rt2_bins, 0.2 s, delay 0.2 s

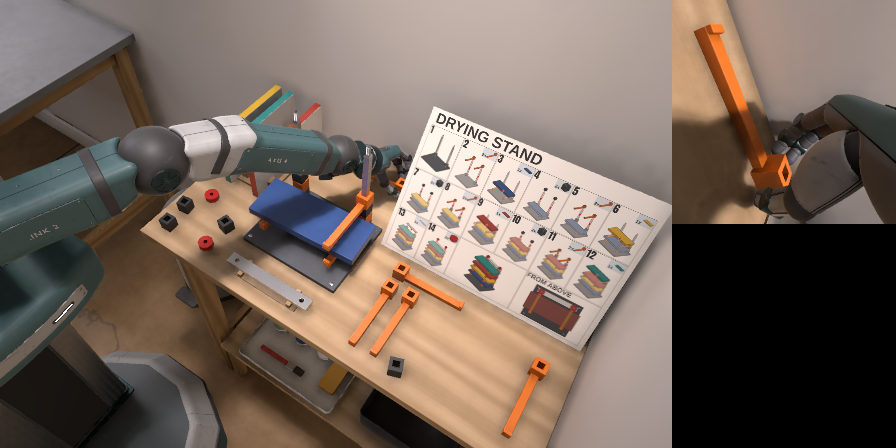R 393 752 22, 48 17 -86, -13 98 12, 36, tips 15 21 125, 24 72 126, 6 73 125. Base. Camera 690 22 874, -33 51 -79, 84 55 1

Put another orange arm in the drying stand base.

0 128 128 128 128 128 128 197 128 126 128 128 128 128 128 129 129 128 128 128
